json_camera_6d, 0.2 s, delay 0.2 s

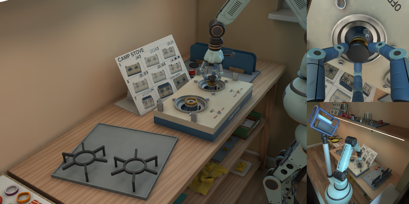R 292 -126 1753, 1 85 53, -42 48 -77, 42, tips 0 -29 147, 26 15 146, -25 14 147. Base. Camera 1714, -4 -87 -49
{"arm": {"position": [0.292, -0.126, 1.753], "rotation": [0.908, 0.217, -0.359, -0.419, 0.480, -0.771], "gripper": 0.042, "thumb": [0.000, -0.029, 0.147], "index": [0.026, 0.015, 0.146], "middle": [-0.025, 0.014, 0.147]}, "base": [0.000, 0.000, 0.000]}

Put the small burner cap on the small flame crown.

{"arm": {"position": [0.293, -0.112, 1.762], "rotation": [0.912, 0.220, -0.347, -0.411, 0.484, -0.772], "gripper": 0.027, "thumb": [0.000, -0.020, 0.144], "index": [0.015, 0.009, 0.142], "middle": [-0.013, 0.007, 0.142]}, "base": [0.000, 0.000, 0.000]}
